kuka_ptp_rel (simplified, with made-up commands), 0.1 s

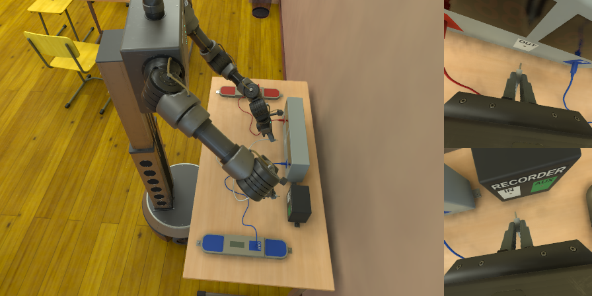R joints 63 41 -123 95 -24 -45 -41, 469 -332 62, 40 -9 -91, -16 -99 3, 10. L joints 30 6 -61 71 -25 -56 -100, 519 -16 62, 39 -20 -90, -15 -98 15, 10. Torso joints 927. Base. Camera 197 -904 1248, 4 58 -81, 100 -8 0

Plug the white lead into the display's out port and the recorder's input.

R: PTP_REL {A1 -0.07, A2 -0.23, A3 -0.08, A4 -0.37, A5 0.11, A6 0.05, A7 -0.27}
R: GRIP(0.1)
L: PTP_REL {A1 0.13, A2 -0.12, A3 0.23, A4 -0.48, A5 -0.39, A6 0.36, A7 -0.13}
L: GRIP(0.0)
